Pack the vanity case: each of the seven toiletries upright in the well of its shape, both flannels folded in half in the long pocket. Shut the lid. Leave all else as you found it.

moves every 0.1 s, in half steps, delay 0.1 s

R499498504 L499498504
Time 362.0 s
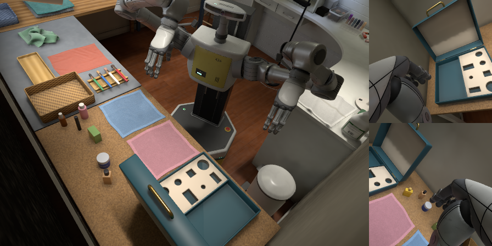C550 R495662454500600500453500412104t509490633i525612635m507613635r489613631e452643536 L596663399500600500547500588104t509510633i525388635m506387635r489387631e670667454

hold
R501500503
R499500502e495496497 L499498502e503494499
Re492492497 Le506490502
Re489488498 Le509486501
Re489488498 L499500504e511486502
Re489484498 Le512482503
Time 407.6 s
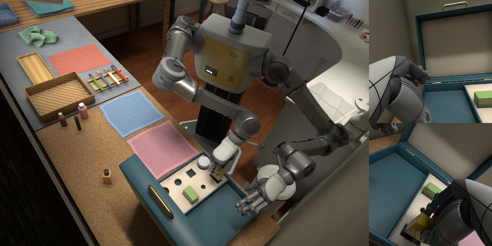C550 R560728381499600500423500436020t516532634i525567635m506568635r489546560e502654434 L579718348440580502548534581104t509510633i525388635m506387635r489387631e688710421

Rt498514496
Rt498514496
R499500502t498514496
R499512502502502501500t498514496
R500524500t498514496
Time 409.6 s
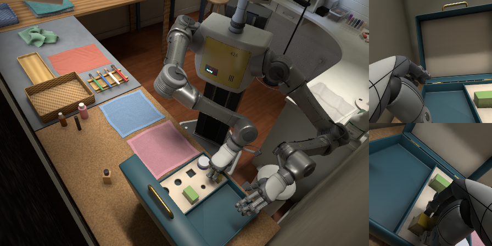C550 R561739381499600501423500436023t515530634i526569635m507569635r489546560e504661434 L579718348440580502548534581104t509510633i525388635m506387635r489387631e688709421

Rt499496500i500504500m500503500
Rt500498500i500504500m500503500r500499503
Rt500499500i500503500m500502500r500499506
Rm500502500r500499506
Rr500499506
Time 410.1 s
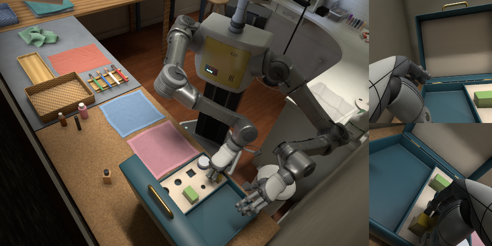C550 R561739381499600501423500436031t515527634i526574635m507574635r489545565e504661434 L579718348440580502548534581104t509510633i525388635m506387635r489387631e688709421

Rr500499505
Rr500499504
hold
R499492502
R499464502
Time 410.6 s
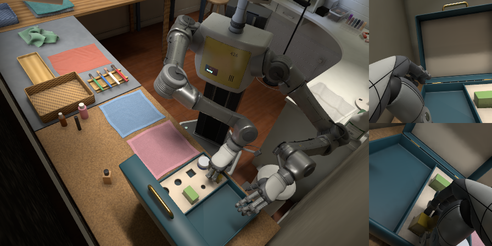C550 R561739381499600501423500436032t515527634i526574635m507575635r489544571e504661434 L579718348440580502548534581104t509510633i525388635m506387635r489387631e688709421

R494434506
R465424517
R431432524e431452517
R402454522e409460526
R387470512502496501500
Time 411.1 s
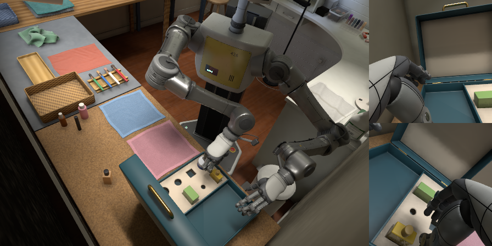C550 R552724384499600501423500436032t515527634i526574635m507575635r489544571e495652436 L579718348440580502548534581104t509510633i525388635m506387635r489387631e688709421

R381482503502486501500
R381486499500478500500
R381490499500472500500e392490559
R380490498500470500500e397488566
R382490494501466498500e399490575
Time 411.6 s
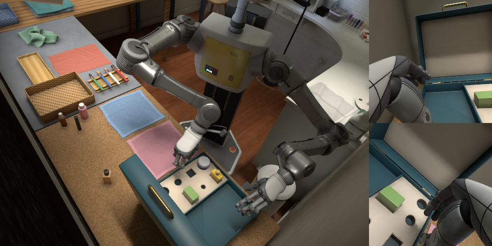C550 R525721384499600501432500426032t515527634i526575635m507575635r489544571e468647447 L579718348440580502548534581104t509510633i525388635m506387635r489387631e688709421

R380494493501464498500e406498577
R382496494498462499500e413502582
R381496491498462499500
R381496491498462499500
R382498490498462499500
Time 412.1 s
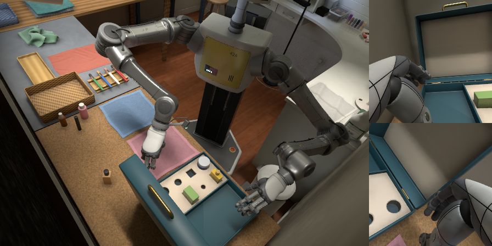C550 R491719381499600501463501407032t515527634i526575635m507575635r489544571e444646468 L578718348440580502548534581104t509510633i525388635m506387635r489387631e688710421

R382502490498464499500e457502562
R382502487498466499500e470496550
R382504487498470499500e479498536
R385506489498474499500e486498525
R398504491498482499500
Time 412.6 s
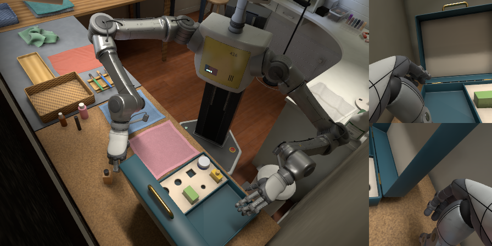C550 R461721378500600501492501400032t515527634i526575635m507575635r489544571e434646483 L579718348440580502548534581104t509510633i525388635m506387635r489387631e689709421

R417502491499488502500
R453500495
R484498499
hold
hold
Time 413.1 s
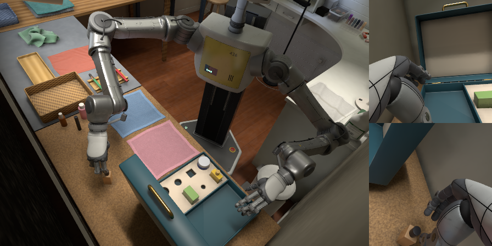C550 R447721376500600500500500400032t515527634i526575635m507575635r489544571e432645486 L578718348440580502548534581104t509510633i525388635m506387635r489387631e689709422

hold
hold
hold
R502500504
hold
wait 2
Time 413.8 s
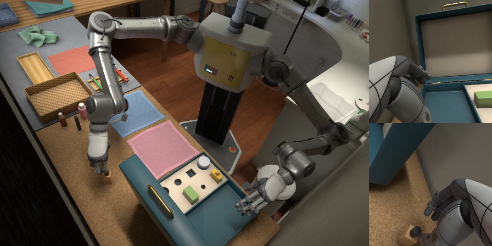C550 R448721376500600500499500400032t515527634i526575635m507575635r489544571e432645486 L578718348440580502548534581104t509510633i525388635m506387635r489387631e689709422

R499512502t499496500i500504500m500504500
R500524500498498499500t499494500i500507500m500507500
R500532500498496499500
R500532500i500503500
R499532502500498500500
R499528502t500499500
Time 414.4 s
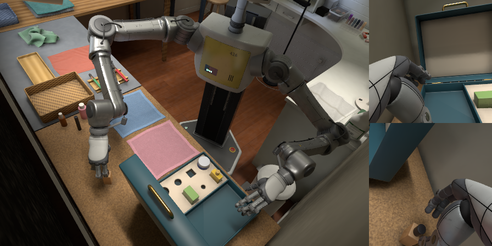C550 R448727375500600500501500400044t514521634i526581635m507581635r489544571e432649485 L578718348440580502548534581104t509510633i525388635m506387635r489387631e689709421

R501528503
R501528503
R501528503
R501528503e504516491
R501526503
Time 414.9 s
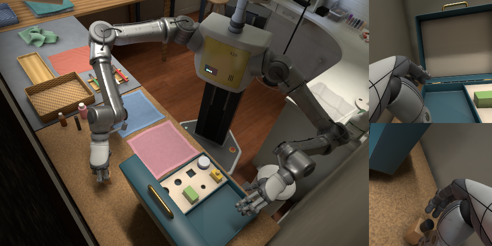C550 R447735375500600500502500400045t514520634i526581635m507582635r489544571e432654483 L578718348440580502548534581104t509510633i525388635m506387635r489387631e689709422

R501524503
R499516504
hold
R499498502
hold
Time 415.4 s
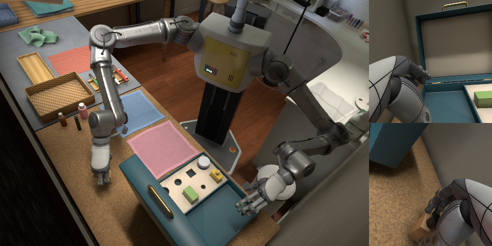C550 R448740375500600500502500400045t514520634i526581635m507582635r489544571e432657483 L578718348440580502548534581104t509510633i525388635m506387635r489387631e689709421

Rt500502500i500498500m500499500
Rt501505500i500495500m500496500
Ri500495500
Rt501504500i500495500m500496500
Rt501504500i500495500m500496500
Ri500495500m500496500
